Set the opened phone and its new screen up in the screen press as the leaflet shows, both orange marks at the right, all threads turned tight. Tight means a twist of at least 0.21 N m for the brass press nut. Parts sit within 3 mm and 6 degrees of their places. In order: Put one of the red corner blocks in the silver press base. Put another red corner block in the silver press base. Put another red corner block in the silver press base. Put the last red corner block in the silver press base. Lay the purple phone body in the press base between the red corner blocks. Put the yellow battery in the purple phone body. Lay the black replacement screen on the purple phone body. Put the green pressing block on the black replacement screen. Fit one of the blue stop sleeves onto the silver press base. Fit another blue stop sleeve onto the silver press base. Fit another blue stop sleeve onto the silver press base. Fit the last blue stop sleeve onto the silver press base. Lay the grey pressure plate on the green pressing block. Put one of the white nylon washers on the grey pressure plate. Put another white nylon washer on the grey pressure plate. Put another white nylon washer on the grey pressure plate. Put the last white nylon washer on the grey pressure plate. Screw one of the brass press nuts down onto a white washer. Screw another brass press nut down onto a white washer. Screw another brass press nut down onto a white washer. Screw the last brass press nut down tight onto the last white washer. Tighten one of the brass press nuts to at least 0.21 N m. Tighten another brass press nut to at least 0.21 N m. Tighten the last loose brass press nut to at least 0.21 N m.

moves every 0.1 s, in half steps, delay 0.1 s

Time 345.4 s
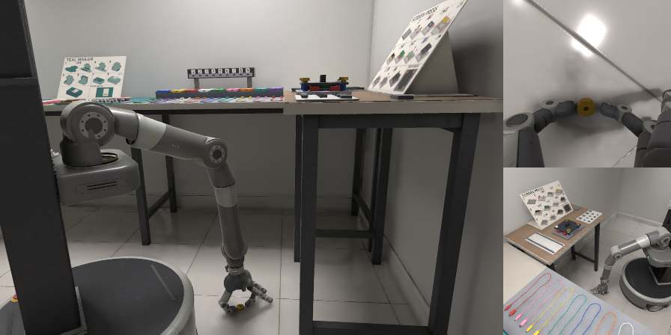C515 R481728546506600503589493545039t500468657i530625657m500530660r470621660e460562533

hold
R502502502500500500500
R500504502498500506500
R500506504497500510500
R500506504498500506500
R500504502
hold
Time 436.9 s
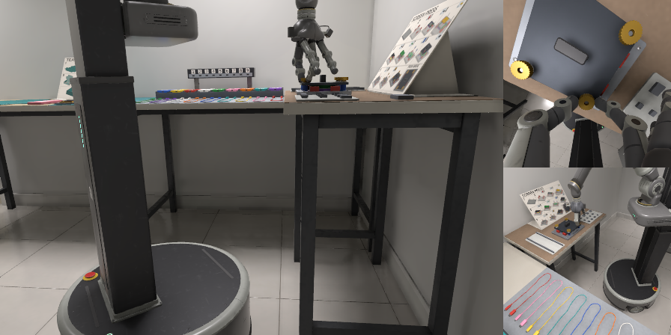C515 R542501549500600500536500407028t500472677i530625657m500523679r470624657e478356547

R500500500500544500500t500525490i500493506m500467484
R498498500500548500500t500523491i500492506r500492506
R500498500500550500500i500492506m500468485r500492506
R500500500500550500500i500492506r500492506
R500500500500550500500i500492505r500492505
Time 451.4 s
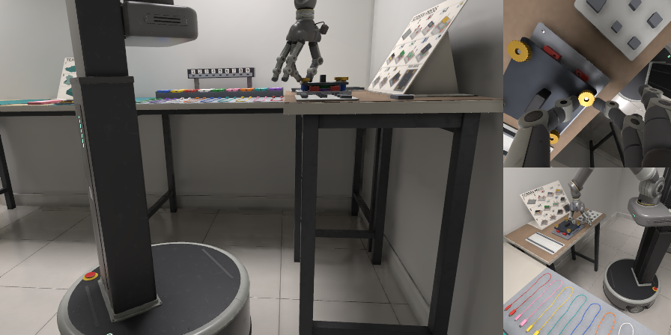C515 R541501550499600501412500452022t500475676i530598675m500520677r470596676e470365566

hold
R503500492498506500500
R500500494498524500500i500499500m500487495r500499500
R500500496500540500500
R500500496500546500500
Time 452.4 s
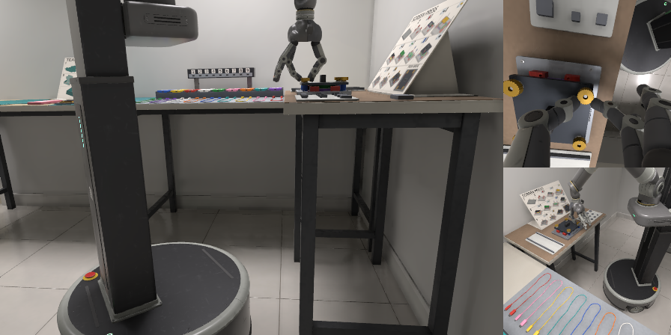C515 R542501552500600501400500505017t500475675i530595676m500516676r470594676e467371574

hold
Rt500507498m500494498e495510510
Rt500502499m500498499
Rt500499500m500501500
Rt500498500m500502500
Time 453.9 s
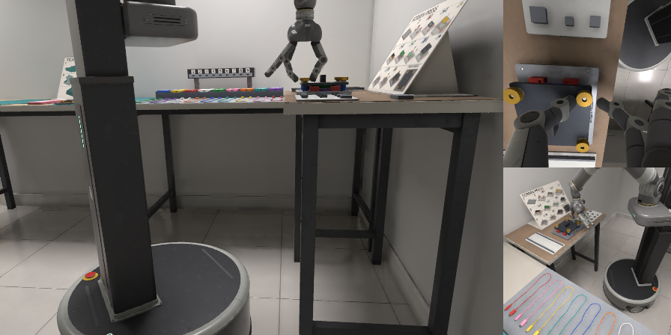C515 R541501551500600501400500509036t500469676i530620661m500528678r470622659e466373575

Ri500504496r500503497
Rr500504496
R500500498500492500500
R502500494500478500500r500504496
R503500492500448500500
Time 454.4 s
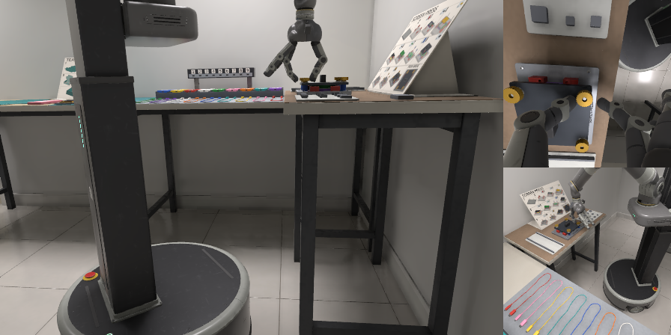C515 R541501551500600501400500506036t500469676i530624657m500528678r470622660e466373575

R503498492498420500500
R502498494500408500500
R502500496500408500500
R502500496500410500500
R502500498500410500500
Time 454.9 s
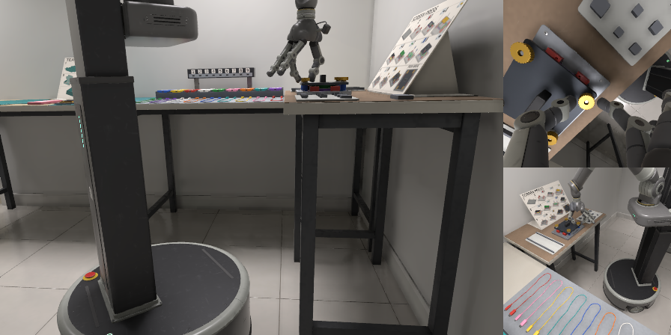C515 R542501549500600500421500439036t500469676i530625657m500528678r470622660e471365565

R500500500500408500500
R500498500500408500500
R500498500500408498500
R502500500500418498500
R500500498500454500500
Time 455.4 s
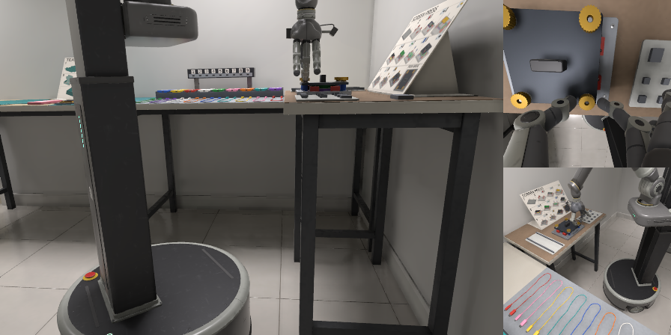C515 R542501549501600500499500400036t500469676i530625657m500528678r470622660e475359554

R500500500
R500500500500500500500
hold
hold
Rt500505500m500495500r500503497
hold
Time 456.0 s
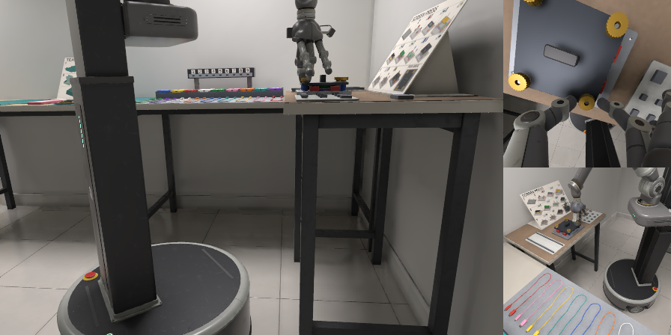C515 R542501549501600500519500402036t500469676i530625657m500528678r470622660e476358551

Rt500505500m500495500
Rt500505500m500495500
Rt500499500m500499500
Rt500509497i500497503m500487495r500502498
Rt500517493i500493506m500474489r500498501
Rt500523491i500493506m500466484r500495504
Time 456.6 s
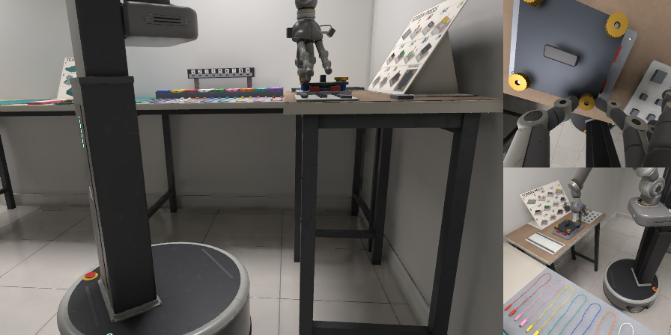C515 R542501549501600500519500402026t500473676i530624657m500523678r470621661e476358551

Ri500492506m500468485r500494505
R500498500t500522491i500492506m500468485r500495504
Ri500492506r500496503
Ri500492505
Ri500492505r500498501
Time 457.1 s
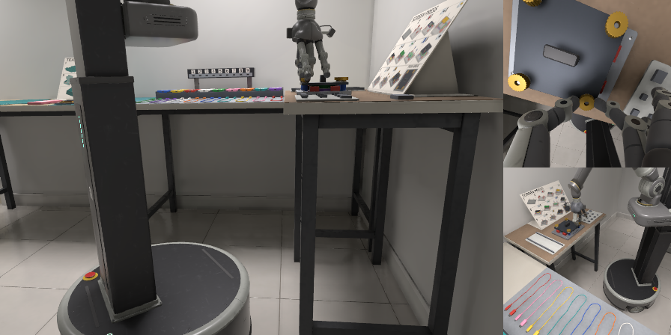C515 R542501549501600500519500402023t500475675i530612667m500521677r470611668e476358551

Ri500492505r500498501
Ri500492505
Ri500493504r500496502
R500496500
Rr500495503
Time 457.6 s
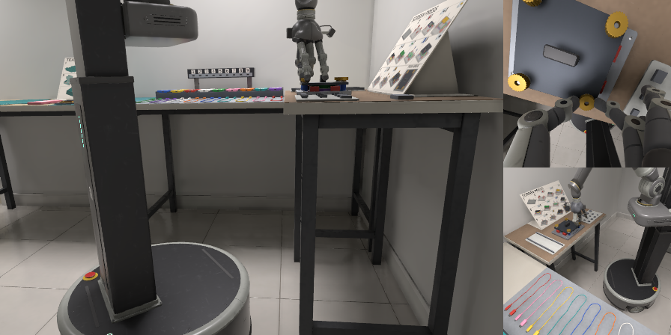C515 R542501549501600500519500402023t500475675i530600674m500521677r470607671e476358552

Ri500498501r500495503
hold
hold
hold
R500496500500504500500
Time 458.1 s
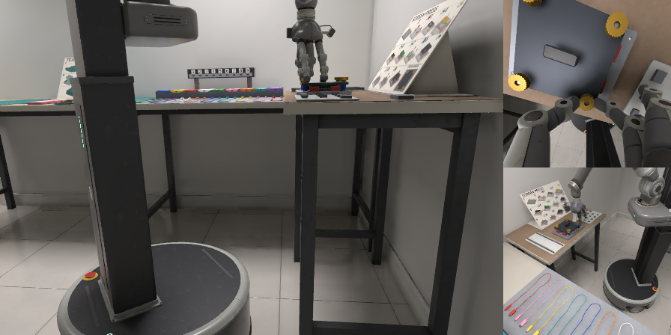C515 R542501549501600500519500402023t500475675i530597676m500521677r470600675e476358552

R500496500500506500500
R500498500500506500500
hold
R500496500502502500500
hold
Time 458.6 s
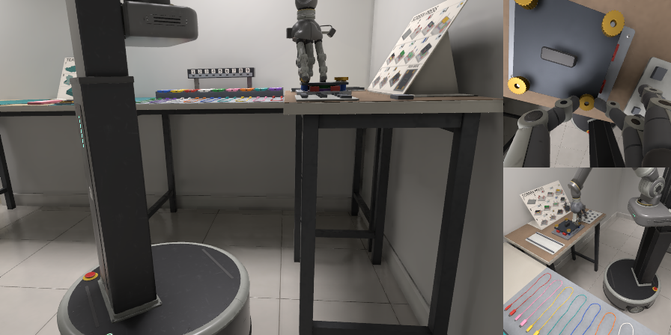C515 R542501549501600500515499401023t500475675i530597676m500521677r470600675e476358552

R500498500500500500500
hold
R500496500500502500500
R500496500500504500500
R500498500500506500500
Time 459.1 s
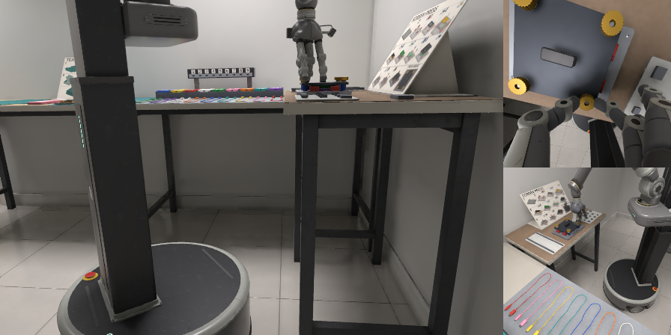C515 R543501549501600500513500401023t500475675i530597676m500521677r470600675e476358552

R500498500500508500500
hold
hold
R498498500500504500500
R498498500500506500500
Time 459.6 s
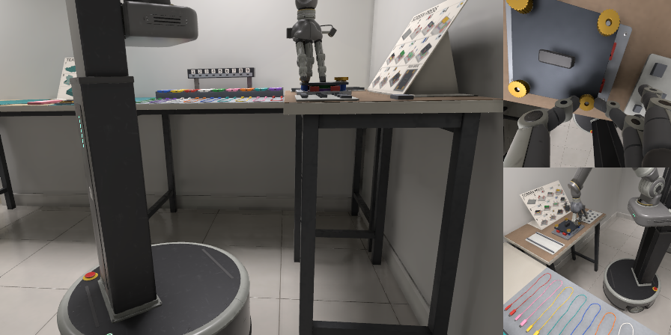C515 R543501549501600500509499400023t500475675i530597676m500521677r470600675e476358553

R500498500502508500500
R500498498502508500500
R500498498500504500500
hold
hold
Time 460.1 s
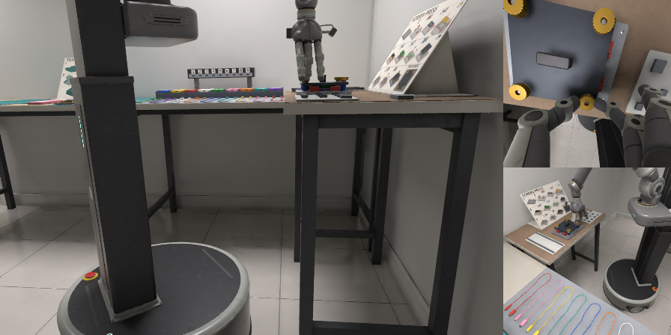C515 R543501549501600500504500400023t500476675i530597676m500521677r470600675e476358553

R500498500500504500500
R500498500500506500500
R500498500500508500500
R500498500500508500500
hold
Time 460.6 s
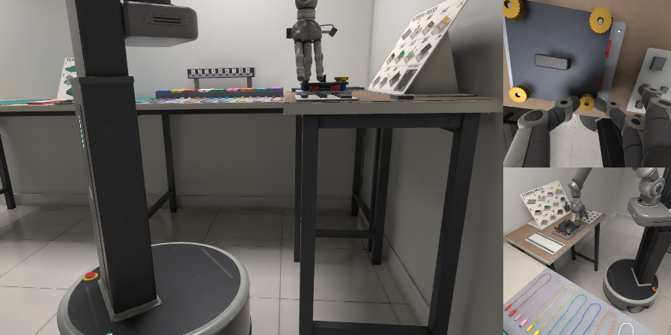C515 R543501549501600500500500400023t500475675i530597676m500521677r470600675e475359554

hold
R498498500500504500500
R498498500500508500500
R500498500502508500500
R500498498502506500500
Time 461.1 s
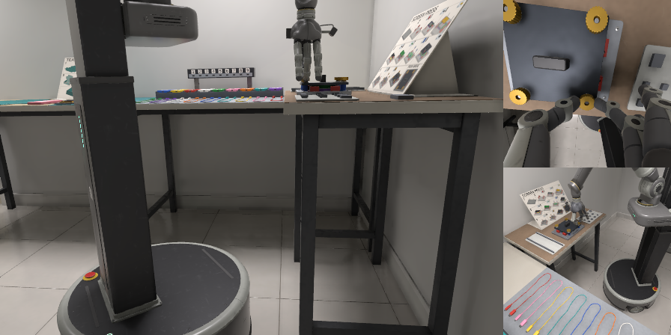C515 R542501549501600499496499400023t500476675i530597676m500521677r470600675e475359554

R500498500500504500500
hold
hold
R500498498500506500500
R500498498500508500500
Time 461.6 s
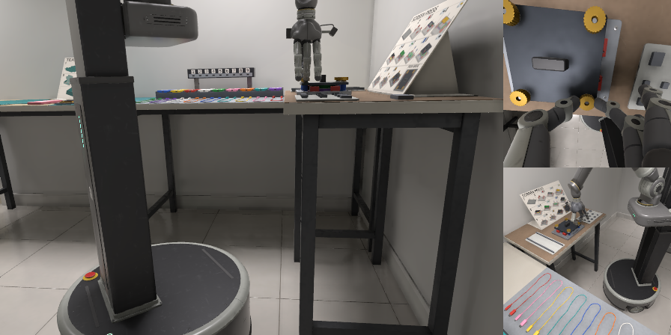C515 R542501549501600500494500400023t500475675i530597676m500521677r470600675e475359555

R500498500500508500500
R500498500502508500500
hold
hold
R500498500500506500500
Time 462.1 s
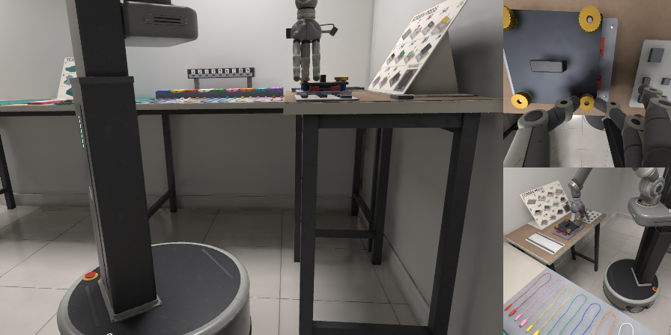C515 R542501549501600500489500401023t500475675i530597676m500521677r470600675e475359555

R500498500500508500500
R500498500500508500500
R500498498500508500500
R500498498500506500500
hold
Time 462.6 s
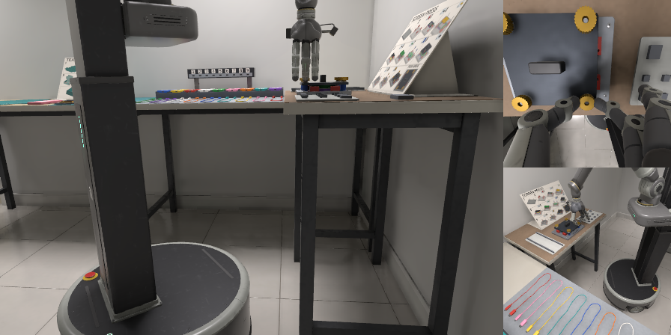C515 R543501549501600500485500401023t500475675i530597676m500521677r470600675e475359556

hold
R500500500500506500500
R500500500500508500500
R498498500500508500500
R498498500500508500500
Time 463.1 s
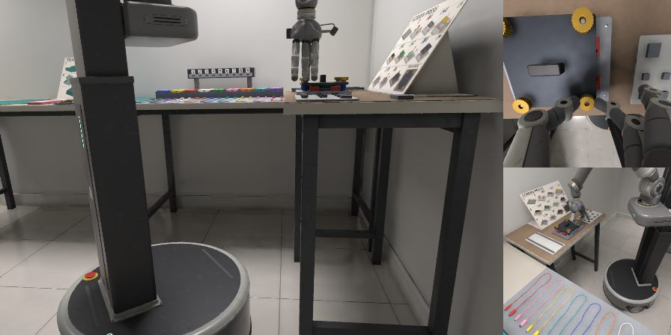C515 R543501549501600499481500402023t500475675i530597676m500521677r470600675e474360556

hold
hold
hold
R496500500502506502500
R496500500502508502500
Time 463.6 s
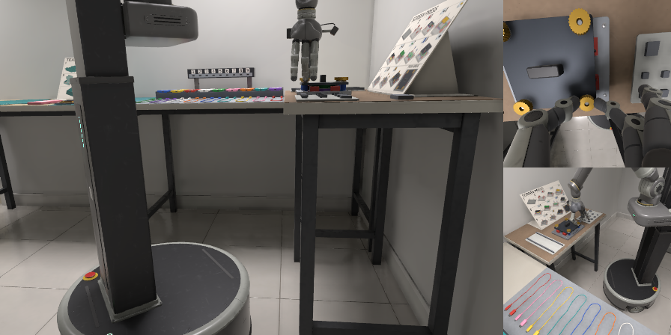C515 R543501549501600500478500402023t500475675i530597676m500521677r470600675e474360557

R496500500500506500500
R494500502500506500500
hold
hold
R498500500500500500500
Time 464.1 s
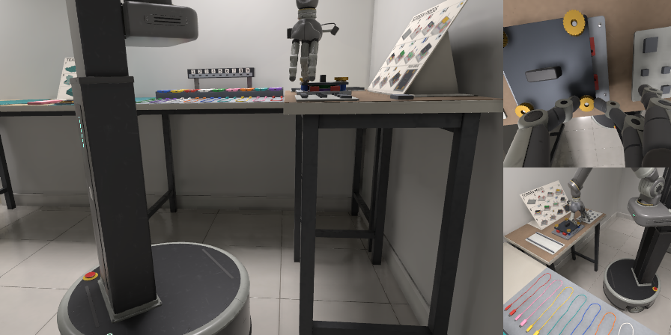C515 R543501548501600500473500404022t500476675i530597676m500521677r470600675e474360557

hold
R498500500
hold
R500500500
hold
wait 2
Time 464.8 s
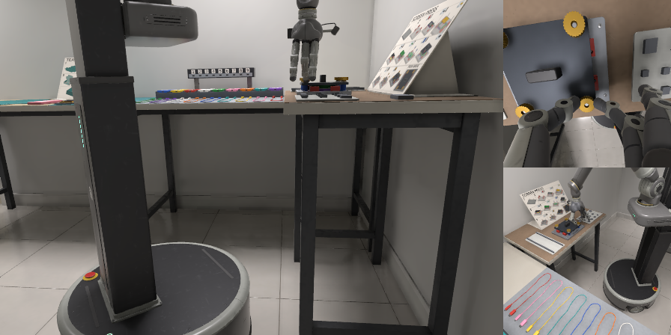C515 R543501548501600500473500404023t500475675i530597676m500521677r470600675e475360557

Rt500520493m500469486
Rt500510497m500484494
Rt500499500m500499500
Rt500498500m500501500
R498500500t500497500m500502500
Rt500497500m500503500
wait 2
Ri500512493m500503500r500511493
Rt500499500i500519488r500514491
Ri500520487r500514490
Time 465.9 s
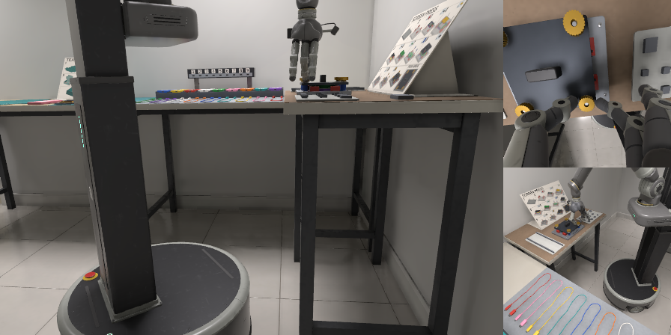C515 R543501548501600500473500404031t500471675i530600674m500526678r470602673e475360557

Rt500498500i500515489r500514490
Ri500509492m500501500r500511491
Ri500506495r500508493
hold
Rr500503497
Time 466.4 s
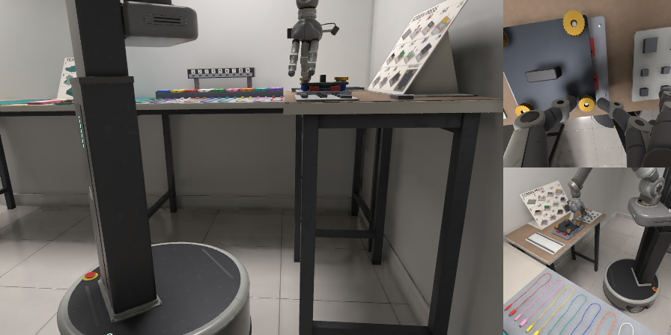C515 R543501548501600500473500404036t500469675i530623659m500528678r470620661e475360557

Rr500503497
Rr500503497
Rr500503497
Rr500503497
R500502500
Rr500505496
hold
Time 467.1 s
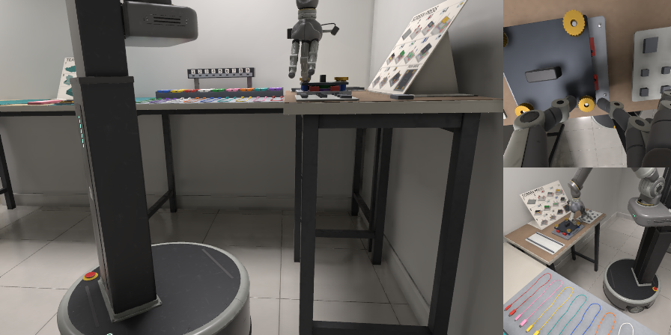C515 R543501548501600500473500404036t500469675i530624657m500528678r470616665e475360557

Rr500506495
Rr500505496
R500500500500502500500r500504496
R496500502500504500500
R494500502500506500500
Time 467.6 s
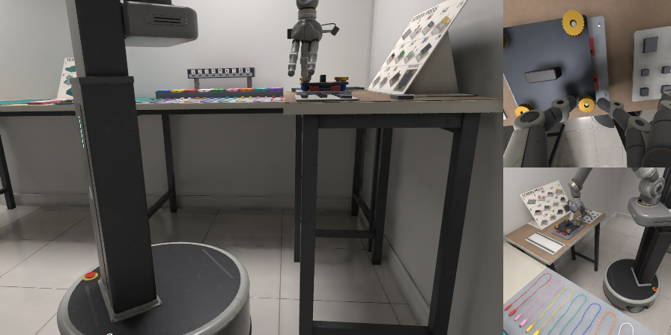C515 R543501548501600500472500404036t500469675i530624657m500528678r470623659e475361557

R496498500500506500500
R500498500500506500500r500501499
R500500500
hold
hold
hold
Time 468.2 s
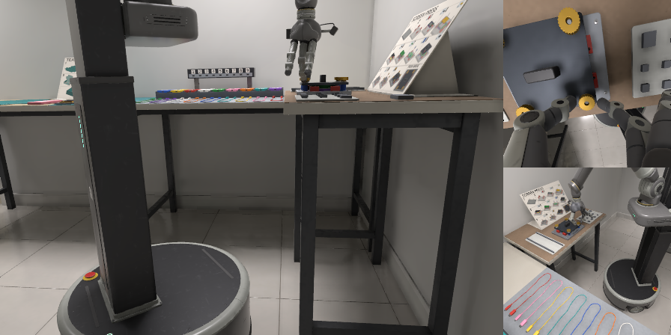C515 R542501549501600500468500405036t500469675i530624657m500528678r470625657e474360558

R500500500500504500500
R500500500500506500500
R500500500500506500500
R500500500500506500500
hold
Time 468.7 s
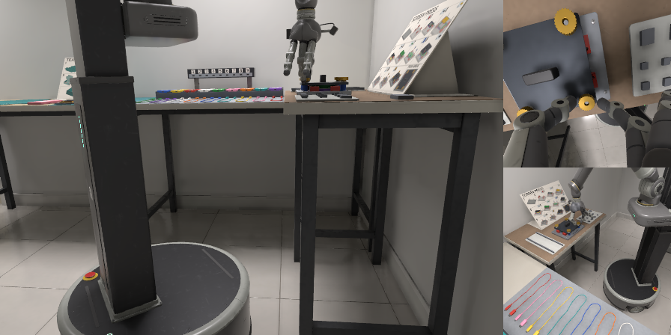C515 R542501549501600500464500407036t500469675i530624657m500528678r470625657e474361558

hold
R500480500500494500500t500499500m500501500
R500464502500482500500
R499470510500454500500
R503482516500424500500
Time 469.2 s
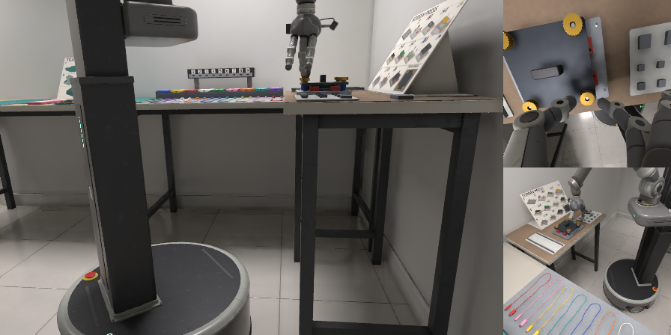C515 R542496549501600500474500403037t500469675i530624657m500529678r470625657e472358557

R505492520498408502500
R503498520498402502500
R501500520500402500500
R501500520502402500500
R503500520502402500500
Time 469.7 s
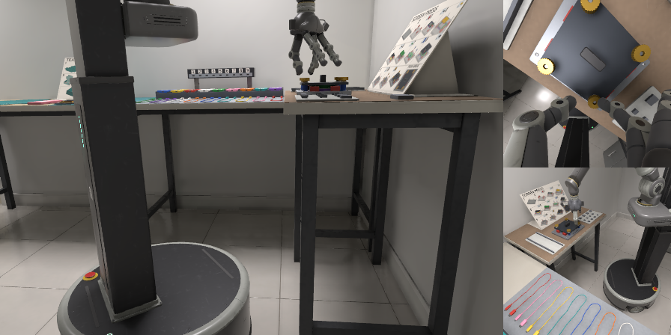C515 R543495555500600500560499420038t500468675i530624657m500529678r470625657e474354549

R503498520500402500500
R503498520500400500500
R501500520500400500500
R501500520500402500500
R503500520500402500500
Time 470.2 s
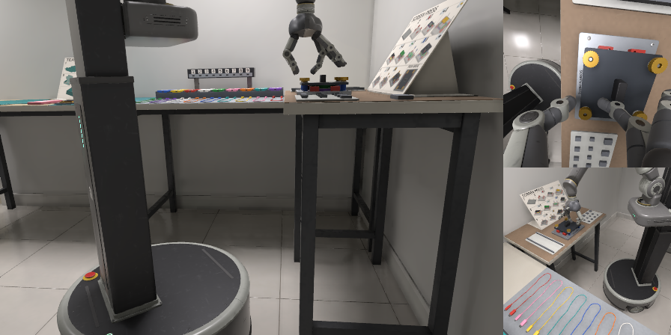C515 R543495561500600500600500505038t500468675i530624657m500529678r470625657e478353541

R503500520500402500500
R501500520500402500500
R501500520500402500500
R503500520500400500500
R503500520500400500500
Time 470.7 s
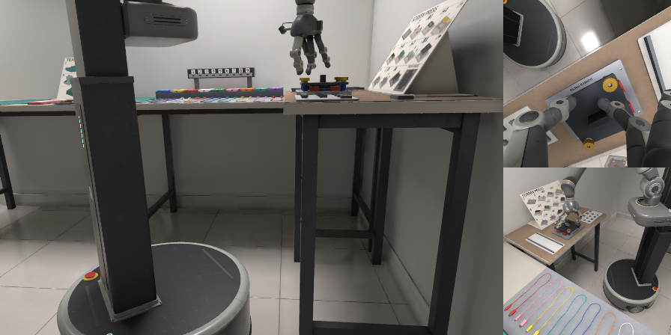C515 R544494566500600500553500585038t500468675i530624657m500529678r470625657e483353535

R501500520500402500500
R501500520500402500500
R503500520500402500500
R503500520500402500500
R501500520500402500500
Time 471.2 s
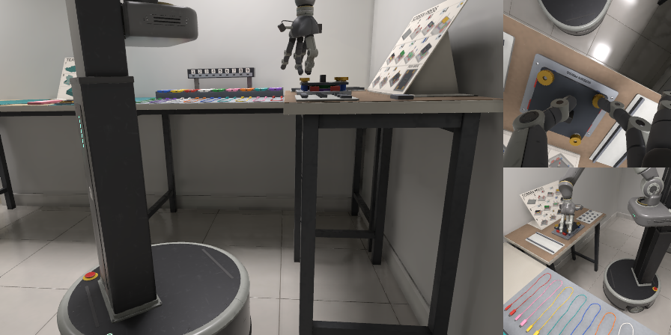C515 R544494572500600500460500591038t500468675i530624657m500529678r470625657e488355529

R501500520500402500500
R503500522500402500500
R503506520500406500500
R501514516500416500500
R501526510500446500500
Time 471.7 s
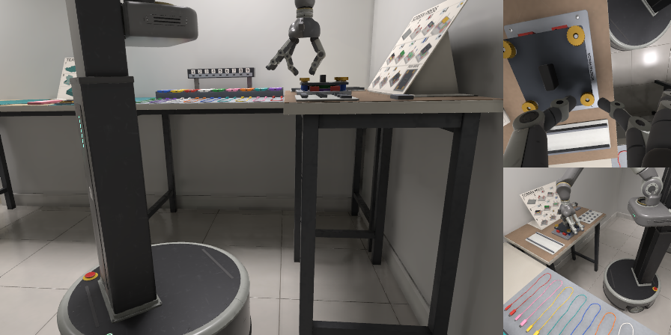C515 R545495578500600500402500522038t500468675i530624657m500529678r470625657e494359524

R500534506500474500500
R500524504
hold
hold
hold
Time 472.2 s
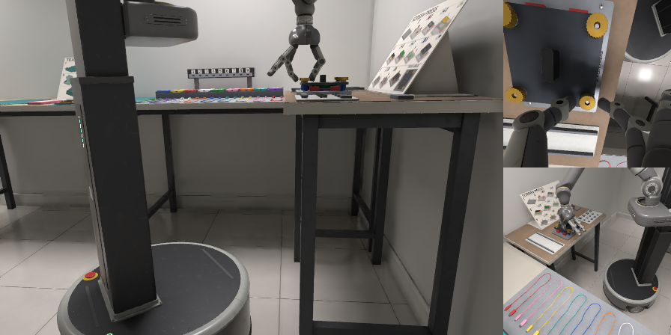C515 R545501579500600500400500503038t500468675i530624657m500529678r470625657e499363525

hold
Rt500504500m500495500
R498500500
Rm500495500
R498500500500502500500t500504500m500495500
Rt500504500m500495500
R498500500500504500500t500499500m500495500
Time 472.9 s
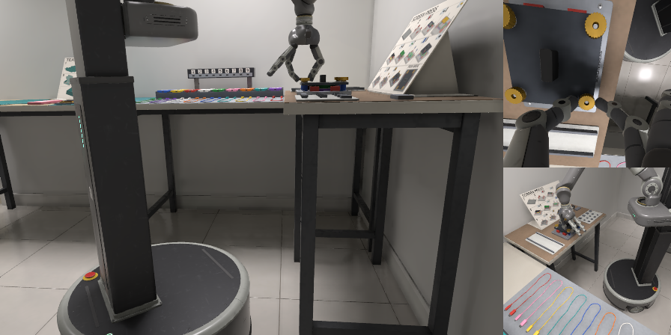C515 R545501579500600500400500504028t500472675i530624657m500524678r470625657e498363525

R498500500500518500500t500503499m500494498r500499501
R500500500500532500500t500512496i500497503m500482492r500495504
R500500500502530500500t500521492i500493506m500471486r500493506
R500500500502522500500t500523491i500491508m500469485r500492506
R500498500500520500500i500492506m500469485r500492506
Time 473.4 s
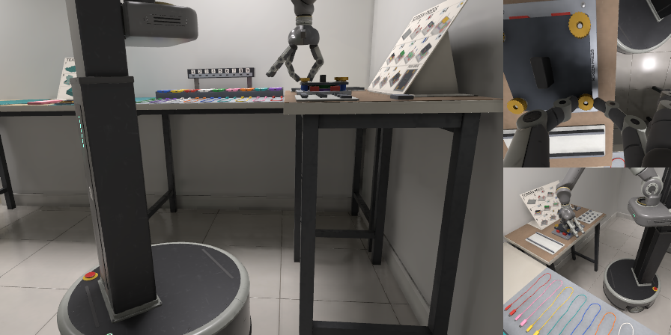C515 R544501579500600500402500522023t500473675i530622660m500520677r470621660e497362526

R500498500498520500500i500491506r500492506e491496513
R500498500500518500500i500494504r500492505
R500500500500498500500i500498501r500492505
Rr500492505
Rr500492505
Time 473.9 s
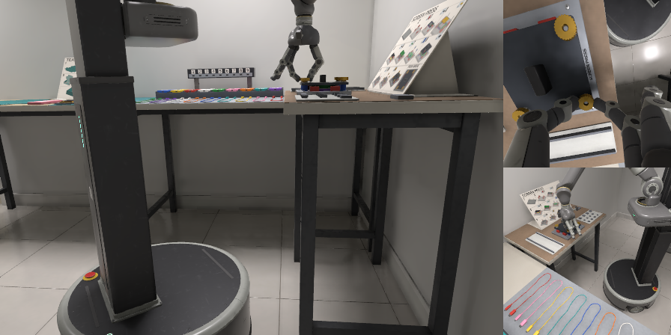C515 R545501579500600500406500534023t500474675i530604672m500520677r470608669e497362528

Rr500492504
Rr500491504
Rt500519493m500473488r500494503
Rt500508498i500502499m500488496r500501500
Rt500499500i500501500m500501500r500505498
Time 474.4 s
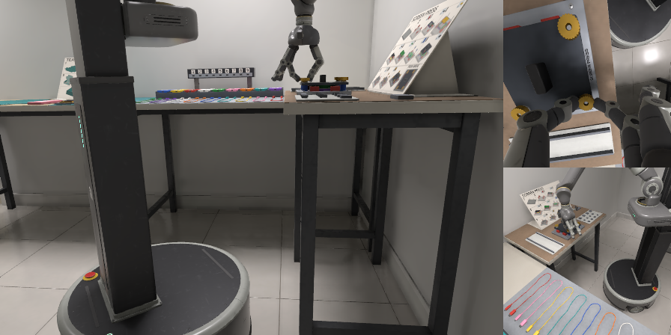C515 R545501579500600500405500533023t500474675i530602674m500520677r470596675e497362528

Rt500498500m500502500
Rt500497500m500502500
Rt500496500i500499500m500503500
Rt500496500i500504498m500506500r500505497
Rt500498500i500508495m500505500r500509495
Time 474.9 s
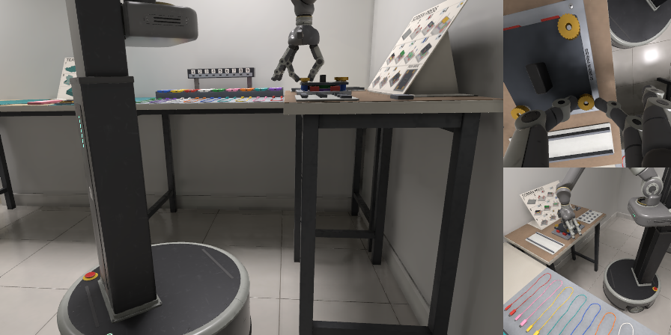C515 R545501579500600500405500532030t500471675i530602674m500523678r470601673e497362528

Ri500515490m500504500r500514491
R500498500i500515489r500514490
Ri500512490r500513490
R500498500500488500500i500506495r500509493
R500498500500474500500i500505496r500506496
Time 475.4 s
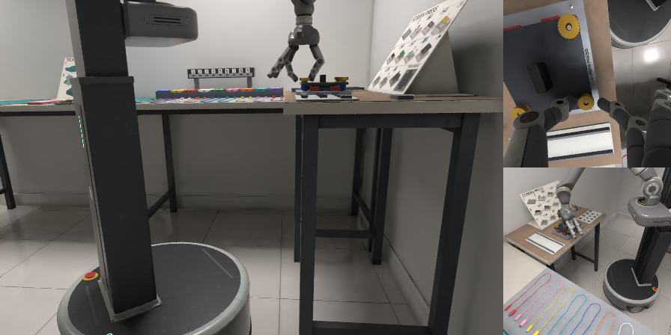C515 R545501579500600500405500532037t500469675i530619662m500529678r470618662e496362528

R500500498500478500500r500503497
Ri500504496
Rr500501499
hold
hold
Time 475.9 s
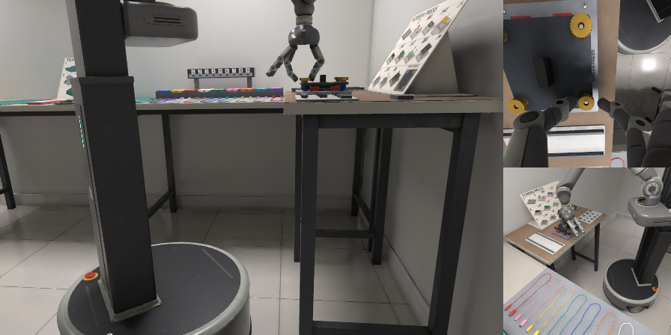C515 R545501579500600500402500519037t500469675i530623658m500529678r470624657e497362526

Rt500504500m500496500
hold
Rm500496500
R500498502500502500500t500504500m500496500
Rt500499500m500496500
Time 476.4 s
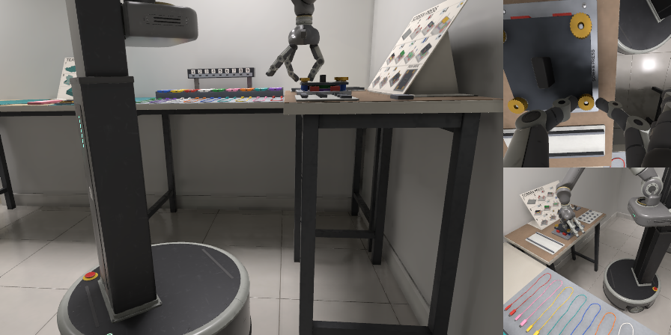C515 R545501579500600500402500520030t500472675i530624657m500525678r470625657e497362526

R500500500500504500500m500496500
R500500500500518500500m500496500
R500500500500534500500t500504499m500495498r500499501
R500500502500548500500t500513496i500495505m500482493r500494505
R502500500500556500500t500521493i500493506m500471487r500493506
